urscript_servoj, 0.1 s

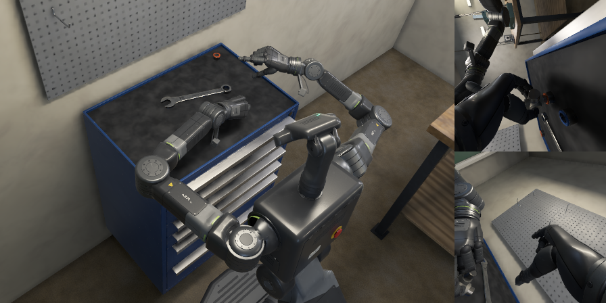R joints 38 71 -12 113 118 -27 -45, 509 -260 205, 71 48 -52, 25 52 82, 68, tips 15 -9 124, 15 103 125, 6 44 74, -10 40 66, -22 39 59. L joints 96 12 -91 90 95 -26 -72, 494 -200 55, 65 -51 -56, 61 79 0, 27, tips 16 -25 124, 24 -67 125, 6 -67 125, -10 -43 56, -22 -42 51. Torso joints 254. Base. Camera -267 703 1248, 41 -48 -78, -68 -73 10
servoj([0.6565, 1.2344, -0.2008, 1.9804, 2.0569, -0.4693, -0.7848]) # right
rq_move(76) # right
set_thumb([0.015, -0.009, 0.124]) # right
set_index([0.015, 0.103, 0.125]) # right
set_middle([0.006, 0.044, 0.074]) # right
set_ring([-0.010, 0.040, 0.066]) # right
set_little([-0.022, 0.039, 0.059]) # right
servoj([1.6697, 0.2083, -1.5815, 1.5770, 1.6598, -0.4558, -1.2548]) # left
rq_move(184) # left
set_thumb([0.016, -0.025, 0.124]) # left
set_index([0.024, -0.067, 0.125]) # left
set_middle([0.006, -0.067, 0.125]) # left
set_ring([-0.010, -0.043, 0.056]) # left
set_little([-0.022, -0.042, 0.051]) # left
set_torso([0.254])
set_base([0.000, 0.000, 0.0000])

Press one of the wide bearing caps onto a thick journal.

servoj([0.6554, 1.2348, -0.2001, 1.9810, 2.0573, -0.4688, -0.7852]) # right
set_little([-0.021, 0.039, 0.059]) # right
servoj([1.6698, 0.2098, -1.5831, 1.5806, 1.6549, -0.4542, -1.2498]) # left
rq_move(223) # left
set_thumb([0.016, -0.045, 0.119]) # left
set_index([0.023, -0.057, 0.123]) # left
set_middle([0.006, -0.060, 0.123]) # left
set_little([-0.021, -0.041, 0.052]) # left
set_base([0.000, 0.000, -0.0002])
